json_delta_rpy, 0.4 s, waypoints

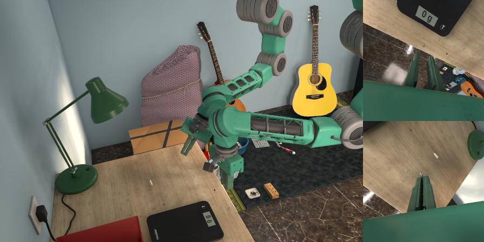R 394 -145 975, 61 1 -79, 67 -55 50, 3. L 349 97 990, 0 0 -100, 5 -100 0, 18. Base. Camera 757 773 1721, -32 -79 -52, -90 43 -9

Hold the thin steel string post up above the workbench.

{"right": {"position": {"x": -9.0, "y": -0.1, "z": 32.8}, "rotation": {"roll": 14.1, "pitch": -21.4, "yaw": -12.4}, "grip": 0.01}, "left": {"position": {"x": -5.4, "y": -2.9, "z": -42.7}, "rotation": {"roll": 0.1, "pitch": 0.1, "yaw": 6.6}}, "base": {"forward": 0.0, "left": 0.2, "turn_left": 0.0}}
